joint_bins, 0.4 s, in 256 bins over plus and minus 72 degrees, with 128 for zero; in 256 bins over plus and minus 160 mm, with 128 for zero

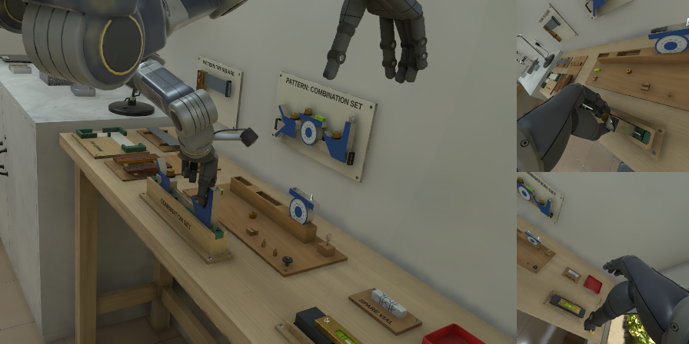R joints -27 107 55 109 -79 -113 -77, 411 -321 442, 0 0 -100, 100 0 0, 96, tips 15 -12 123, 21 106 124, 4 106 125, -13 107 122, -28 104 102. L joints 11 65 -100 97 39 -113 138, 411 61 99, 0 0 -100, -63 -78 0, 12, tips 15 -33 125, 24 -60 126, 6 -59 126, -10 -40 66, -21 -39 60. Torso joints 692. Base. Camera -96 -798 534, 56 75 -34, 82 -56 12

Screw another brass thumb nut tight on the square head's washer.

128 128 128 128 128 128 128 255 128 128 128 128 128 128 128 128 128 128 128 128 128 128 128 132 136 118 136 128 139 120 0 129 115 124 127 134 126 128 131 126 128 128 125 129 127 124 128 128 128 128
